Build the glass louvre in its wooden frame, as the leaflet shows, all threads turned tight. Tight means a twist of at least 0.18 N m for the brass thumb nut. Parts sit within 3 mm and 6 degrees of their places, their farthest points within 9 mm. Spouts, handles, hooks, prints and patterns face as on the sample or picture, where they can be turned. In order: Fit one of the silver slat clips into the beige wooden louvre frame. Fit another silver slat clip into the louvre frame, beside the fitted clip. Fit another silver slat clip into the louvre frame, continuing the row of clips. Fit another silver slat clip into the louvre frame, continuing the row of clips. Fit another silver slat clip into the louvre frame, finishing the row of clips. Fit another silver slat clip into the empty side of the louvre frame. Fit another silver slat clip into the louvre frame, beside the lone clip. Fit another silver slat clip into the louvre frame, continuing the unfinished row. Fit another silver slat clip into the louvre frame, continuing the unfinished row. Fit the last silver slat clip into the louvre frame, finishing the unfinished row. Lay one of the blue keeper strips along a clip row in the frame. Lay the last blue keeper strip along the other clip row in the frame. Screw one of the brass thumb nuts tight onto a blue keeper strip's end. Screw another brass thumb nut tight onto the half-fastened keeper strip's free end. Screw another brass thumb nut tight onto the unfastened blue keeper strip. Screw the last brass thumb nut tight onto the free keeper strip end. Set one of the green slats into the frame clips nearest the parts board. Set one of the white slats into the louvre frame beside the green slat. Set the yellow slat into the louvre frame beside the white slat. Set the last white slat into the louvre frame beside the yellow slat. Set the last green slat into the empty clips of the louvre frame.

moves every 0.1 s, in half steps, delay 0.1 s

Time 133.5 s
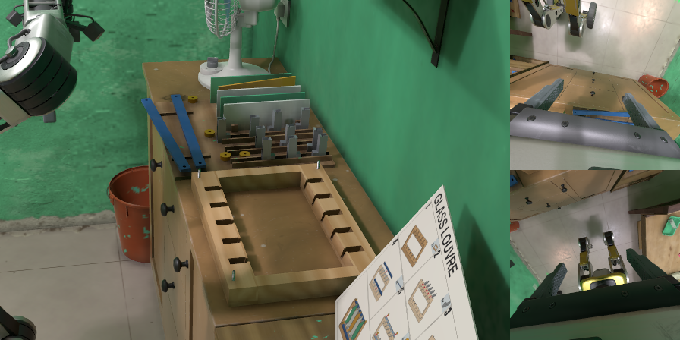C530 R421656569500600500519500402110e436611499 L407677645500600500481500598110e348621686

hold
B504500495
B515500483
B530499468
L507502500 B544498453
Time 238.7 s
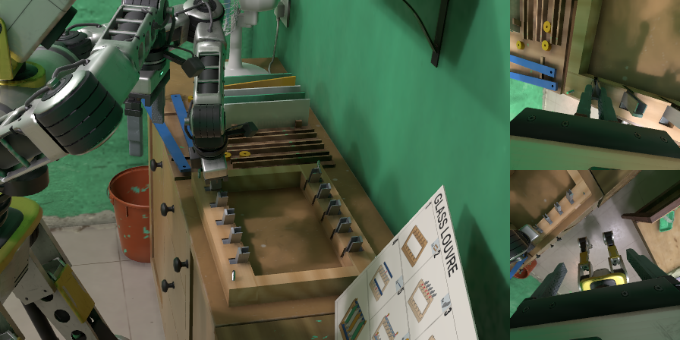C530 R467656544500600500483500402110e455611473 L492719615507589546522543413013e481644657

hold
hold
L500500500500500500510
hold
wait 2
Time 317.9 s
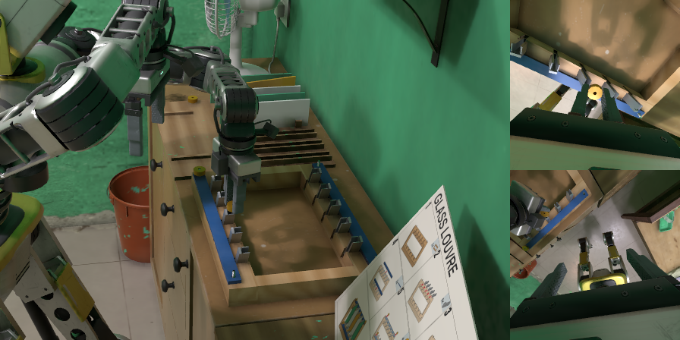C530 R467656544500600500483500402110e456609473 L503710575500600500554501416024e487668644

L510496390500426500500e526498396
L509498391498426501500e518500394
L509498398499432498500e510498400
L507502423499448498500
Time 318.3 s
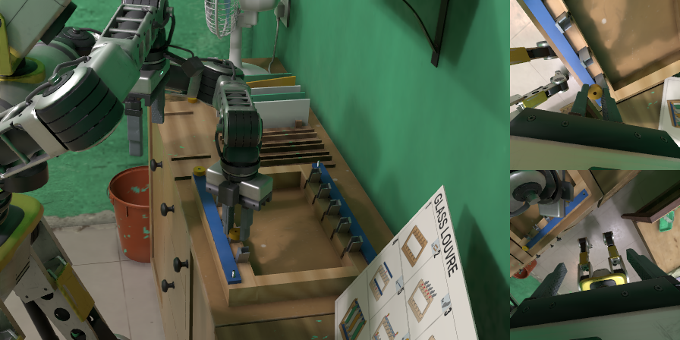C530 R467656544500600500483500402110e456609473 L505709551499600500590501456024e493666621

L504506452499466498500
L504508478
L502508492500494500500
L500506500
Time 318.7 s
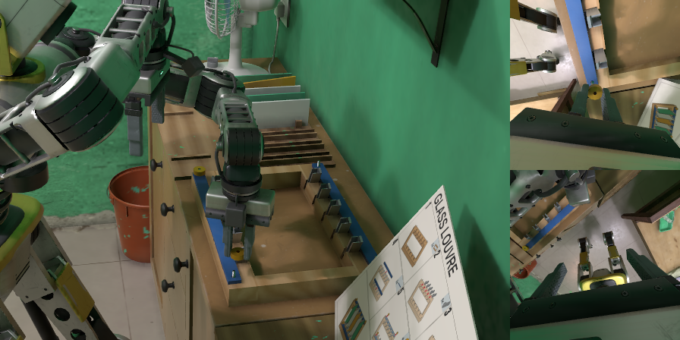C530 R467656544500600500483500402110e456609473 L506710539500600500598500481024e494666609

hold
hold
L500500500
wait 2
L497502499
L494504499
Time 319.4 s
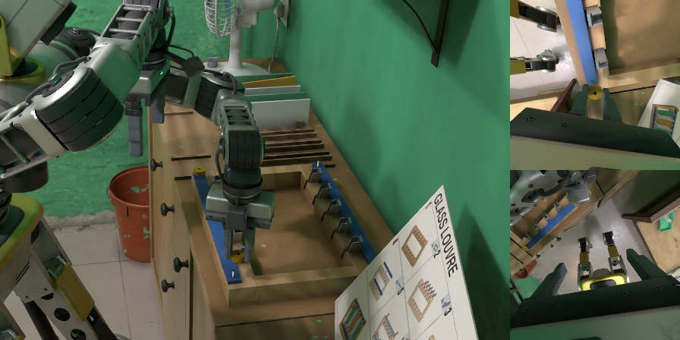C530 R467656544500600500483500402110e456609473 L506711539500600500598500482024e493667609

L492506498
L492508498
L494510499
L498512501
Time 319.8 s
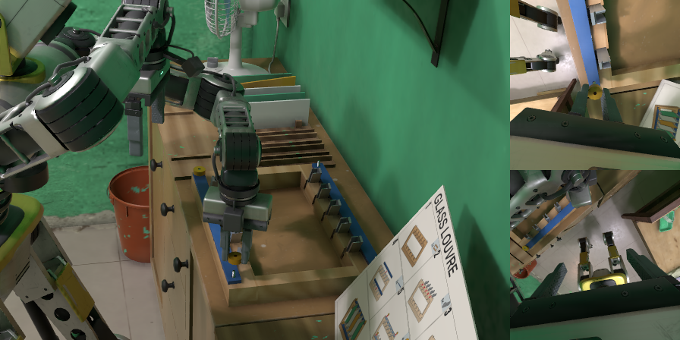C530 R467656544500600500483500402110e456609473 L505712539500600500598500482024e493667609

L500512500
L500512500
L500510500
L500510500
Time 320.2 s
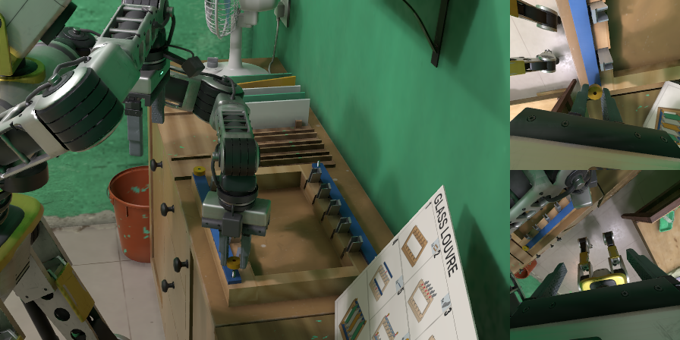C530 R467656544500600500483500402110e456609473 L505715539500600500598500482024e493669609

L500510500
L500510500
L500510500
L500510500
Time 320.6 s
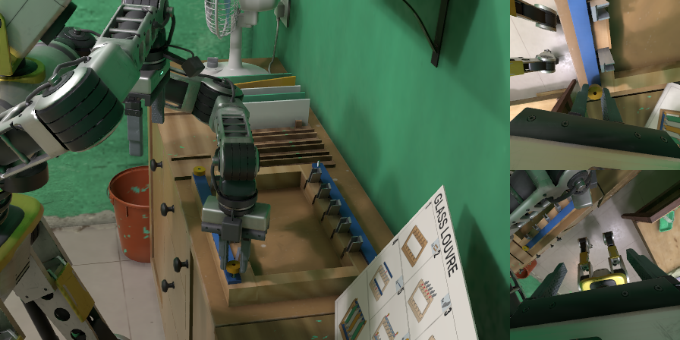C530 R467656544500600500483500402110e456609473 L505717539500600500598500482024e493670609

L500508500
L500508500
L500510500
L500508500
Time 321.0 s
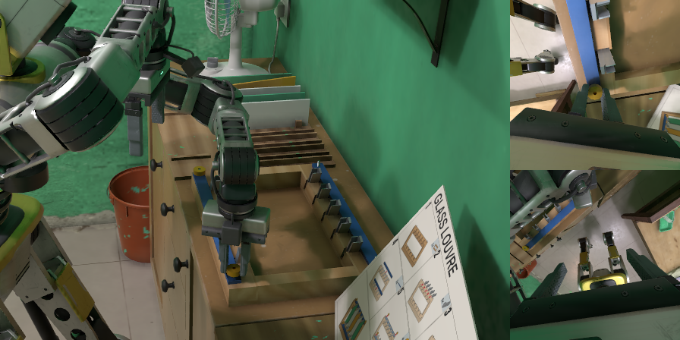C530 R467656544500600500483500402110e456609473 L505719539500600500598500482024e492671609

L500510500
L500500500
hold
hold
hold
